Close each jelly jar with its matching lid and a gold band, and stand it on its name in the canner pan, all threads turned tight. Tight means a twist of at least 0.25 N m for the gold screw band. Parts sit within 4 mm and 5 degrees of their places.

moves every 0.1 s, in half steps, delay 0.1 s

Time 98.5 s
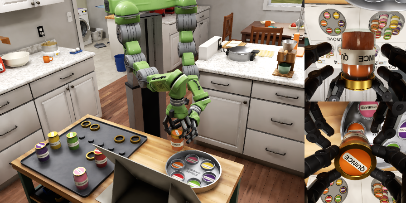C527 R521672500500600500581501441040t518472646i518528645m482528645r482472645e489630568 L527680512447534422583500444067t519543646i518459646m482459646r482542646e552654638

R500558504i504459480m504458479r504540481 L567498603t500499500m500499500
R500546504i504459480m504458479r504540481 L567498601
R500526504i504459480m504458479r504540481 L565498601
Ri504459480m504458479r504540481 L564498597
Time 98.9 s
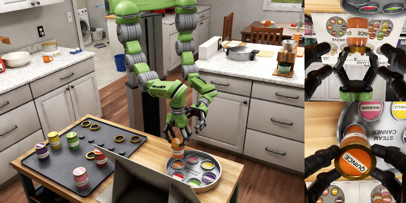C527 R521682501500600500582500443040t518472646i518528645m482528645r482472645e489635569 L541680533447534422583500444067t519542646i518459647m482458646r482542646e553658656

Ri504459480m504458479r504540481 L556498587
R498496504500498500500i504459480m504458479r504540481 L545498568
Ri504459480m504458479r504540481 L528500541
Ri504459480m504458479r504540481 L511500517
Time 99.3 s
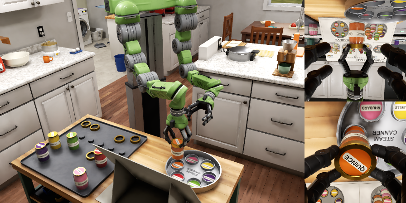C527 R521682501500600500583500444040t518472646i518528645m482528645r482472645e489635569 L550680546447534422583500444067t519542646i518459647m482458646r482542646e552659666

Ri504459480m504458479r504540481 L502500504
Ri504459480m504458479r504540481
R500496502i504459480m504458479r504540481
Ri504459480m504458479r504540481
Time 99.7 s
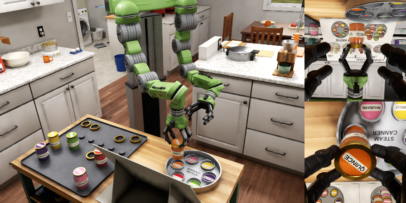C527 R521682500500600500583500444040t518472646i518528645m482528645r482472645e489635569 L551680546447534422583500444067t518542646i518459647m482458646r482542646e552659666

R500506504i504459480m504458479r504540481
R500524504i504459480m504458479r504540481
R498536504i504459480m504458479r504540481
R500536502i504459480m504458479r504540481
R498530502i504459480m504458479r504540481
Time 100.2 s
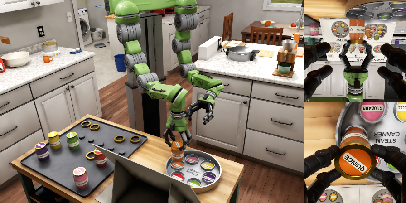C527 R521687501500600500583500444040t518472646i518528645m482528645r482472645e489637570 L551680547447534422583500444067t519542646i518459647m482458646r482542646e552659666

R500524504i504459480m504458479r504540481
R500518504i504459480m504458479r504540481
R500514502i504459480m504458479r504540481
R498512502i504459480m504458479r504540481
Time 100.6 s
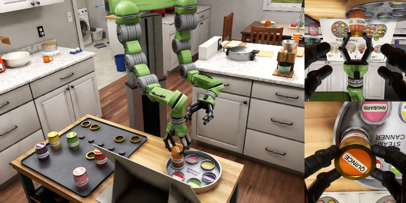C527 R521693501500600500583500444040t518472646i518528645m482528645r482472645e488639570 L551680546447534422583500444067t519542646i518459647m482458646r482542646e552659666

R498508504i504459480m504458479r504540481
R500504504i504459480m504458479r504540481
Ri504459480m504458479r504540481
Ri504459480m504458479r504540481
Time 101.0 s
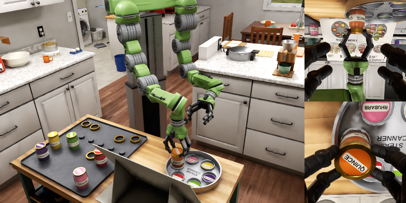C527 R521696501500600500583500444040t518472646i518528645m482528645r482472645e488640571 L551680547447534422583500444067t519542646i518459647m482458646r482542646e552659666

Ri504459480m504458479r504541481
Ri504459480m504458479r504540481
R498498502t499515496i502477493m502477493r502522494
Rt500499500i500499500m500499500r500501500
Ri500501500m500501500r500499500
Rt500499500i500501500m500501500r500499500
Rt500499500i500501500m500501500r500499500
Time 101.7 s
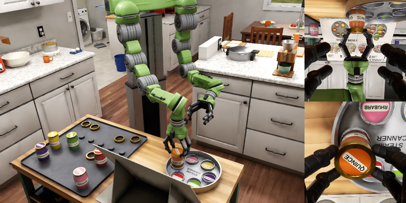C527 R521696501500600500583500444045t519470646i518531646m482531646r482469646e488640570 L551680547447534422583500444067t519542646i518459647m482458646r482542646e552659666

Rt500498500i500502500m500502500r500498500
Rt500493500i500507500m500507500r500493500
Rt500491500i500508500m500508500r500491500
Rt500494500r500494500
Rt500498500i500502500m500502500
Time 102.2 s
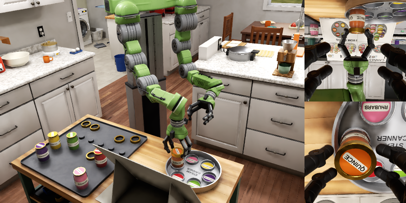C527 R521696501500600500583500444059t519462646i518537646m482537646r482463646e488640570 L551680547447534422583500444067t519542646i518459647m482458646r482542646e552659666

Ri500500501m500500501
R500496502
hold
R500496502
hold
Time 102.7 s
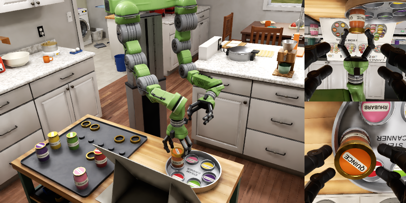C527 R521695501500600500583500444060t519462646i518538647m482538647r482462646e488640570 L551680547447534422583500444067t519542646i518459647m482458646r482542646e552659666

hold
R500496502
hold
R496482504
R492458506500496500500
R467448511500488500500
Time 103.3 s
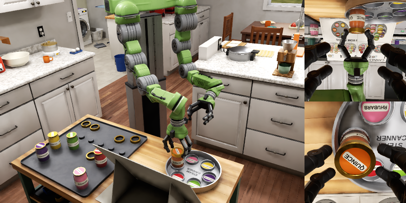C527 R521694501500600500583500444060t519462646i518538647m482538647r482462646e488640570 L551680547447534422583500444067t519542646i518459647m482458646r482542646e552659666

R427462519500482500500
R393482527500478500500
R378494530502476502500
R376498530502474502500
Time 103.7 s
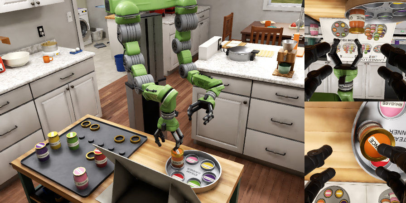C527 R508687504501600499588499453060t519462646i518538647m482538647r482462646e481641575 L551680547447534422582500443067t519542646i518459647m482458646r482542646e552659666

R379500528502474502500
R381500529502474502500
R380500531502474502500
R380500537502474502500
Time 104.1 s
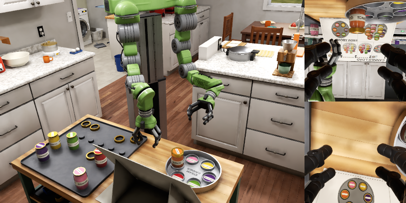C527 R480686510501600500596499472060t519462646i518538647m482538647r482462646e469644585 L551680547447534422583500443067t519542646i518459647m482458646r482542646e552659666

R382500543500474502500e462494542 Le500502498
R384500551500474502500
R387500559500474502500
R395500567502476502500
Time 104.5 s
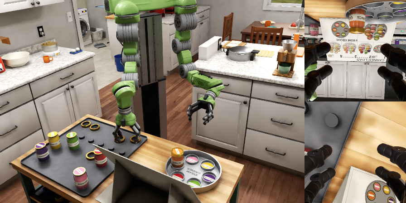C527 R460686517501600499599499488060t519462646i518538647m482538647r482462646e463643592 L551680546447534422582500443067t519542646i518459647m482458646r482542646e552660666

R401498574502476502500
R406500582502474502500
R414500590502474502500
R421500599502474502500
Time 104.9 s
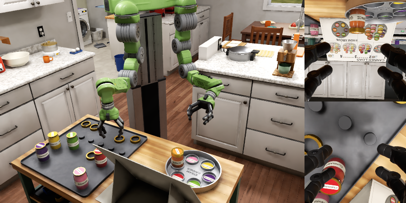C527 R437686534501600500600499508060t519462646i518538647m482538647r482462646e459643607 L551680547447534422583500444067t519542646i518459647m482458646r482542646e552660666

R427500603502474502500
R435500609502474502500
R439500611502474500500
R443500612502474500500
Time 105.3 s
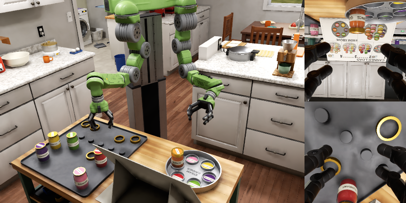C527 R424686552500600499597500523060t519462646i518538647m482538647r482462646e462642617 L551680547447534422583500444067t519542646i518459647m482458646r482542646e552660666

R443500612502476502500
R443506612502476502500
R443514612502474502500
R449538600502474500500e522518503 Le500500498
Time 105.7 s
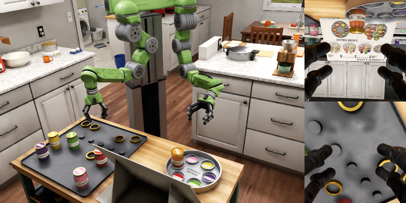C527 R411687577500600499591500542060t519462646i518538647m482538647r482462646e470639625 L551680547447534422583500444067t519542646i518459647m482458646r482542646e552660665

R460570580502474500500
R474586553502478502500
R487582527502484502500
R495560512502490502500
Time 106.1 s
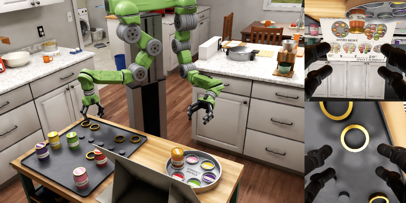C527 R404698590501600499583500555060t519462646i518538647m482538647r482462646e472644625 L551680547447534422583500444067t519542646i518459647m482458646r482542646e552660665

R498530504
hold
hold
hold
